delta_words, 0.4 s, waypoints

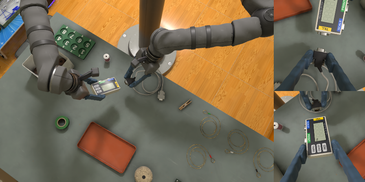R -161 825 210, 34 94 10, 48 -8 -87, 59. L -26 890 270, -49 80 -35, -49 7 87, 31. Camera 989, 0 97 24, 100 0 0

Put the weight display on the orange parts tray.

R right 0 tipaway 0 close 9 L left 16 up 8 near 9 tipaway 0 close 10
